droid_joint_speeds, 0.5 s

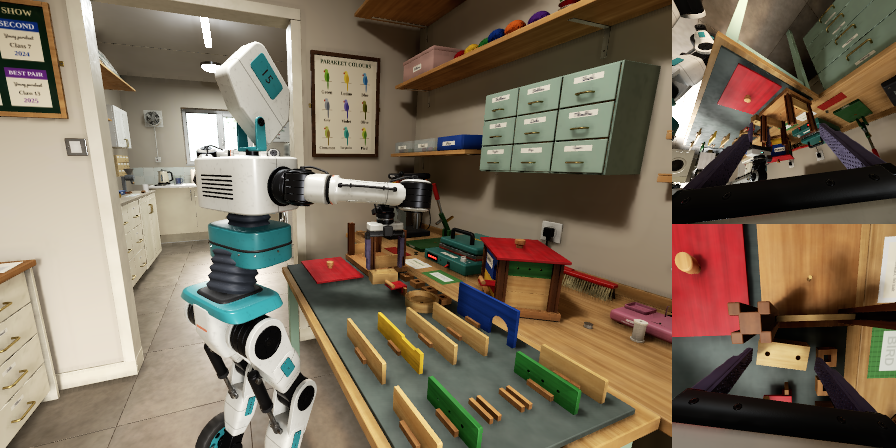R joints 83 65 -92 112 -96 83 0, 416 -310 858, 0 0 -100, 74 -68 1, 114. L joints 126 60 -118 104 141 -54 -48, 478 137 1095, 17 -71 -68, 97 23 0, 128. Torso joints 349. Base. Camera -559 -839 1240, 77 60 -20, 62 -79 0

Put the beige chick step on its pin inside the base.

[-0.11, -0.03, -0.05, -0.04, -0.10, -0.12, -0.01, 0.11, 0.00, 0.00, 0.00, 0.00, 0.00, 0.00, 0.00, 0.00, 0.000, 0.000, 0.000, 0.000]
